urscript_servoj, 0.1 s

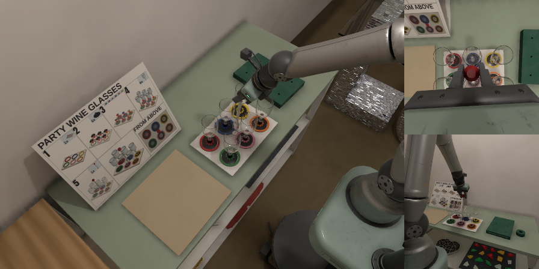R joints 33 10 40 122 -19 22 17, 537 32 232, 48 3 -87, 6 -100 0, 29. Torso joints 509. Camera 232 568 976, 35 -40 -85, -76 -65 -1
servoj([0.5755, 0.1754, 0.6967, 2.1330, -0.3324, 0.3818, 0.2993])
rq_move(188)
set_torso([0.509])

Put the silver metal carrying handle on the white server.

servoj([0.5139, 0.2095, 0.6363, 2.1617, -0.4202, 0.3247, 0.3821])
rq_move(210)
